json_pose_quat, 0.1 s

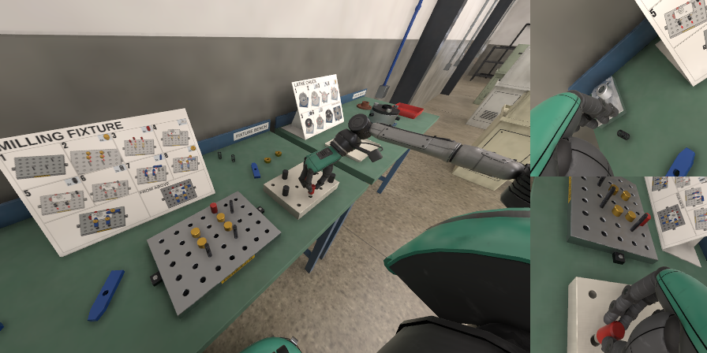R 421 -383 82, -1 0 -100, 26 97 0, 11, tips 15 33 124, 24 58 126, 6 60 125, -10 40 62, -21 39 56. L 385 424 178, 1 -1 -100, -98 -17 -1, 96, tips 15 12 123, 21 -106 124, 4 -106 125, -13 -107 122, -28 -104 102. Base. Head -26 35. Camera 120 -39 477, 67 -36 -65, -44 -90 4
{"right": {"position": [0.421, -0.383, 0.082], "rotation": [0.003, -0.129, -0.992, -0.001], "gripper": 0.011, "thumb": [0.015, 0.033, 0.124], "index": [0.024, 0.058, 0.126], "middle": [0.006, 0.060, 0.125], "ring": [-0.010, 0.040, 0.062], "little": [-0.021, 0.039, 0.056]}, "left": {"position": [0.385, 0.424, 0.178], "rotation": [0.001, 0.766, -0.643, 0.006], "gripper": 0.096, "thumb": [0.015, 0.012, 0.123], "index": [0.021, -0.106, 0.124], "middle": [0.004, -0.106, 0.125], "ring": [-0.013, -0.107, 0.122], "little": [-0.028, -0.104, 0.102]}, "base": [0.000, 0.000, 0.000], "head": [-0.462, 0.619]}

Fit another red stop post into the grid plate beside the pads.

{"right": {"position": [0.422, -0.351, 0.103], "gripper": 0.000, "thumb": [0.016, 0.049, 0.119], "index": [0.023, 0.050, 0.123], "middle": [0.006, 0.051, 0.121], "ring": [-0.010, 0.040, 0.059], "little": [-0.020, 0.040, 0.054]}, "base": [0.000, 0.000, -0.001]}
